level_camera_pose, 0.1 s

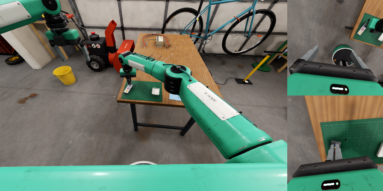R -108 534 595, 1 100 -1, 100 -1 1, 4. L -337 260 471, 0 100 0, 100 0 1, 110. Camera 573, 0 75 66, 100 0 0
R473634399501600499600499501004 L416565368500600500600500501110

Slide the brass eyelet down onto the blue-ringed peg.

R473634399501600499600499501000
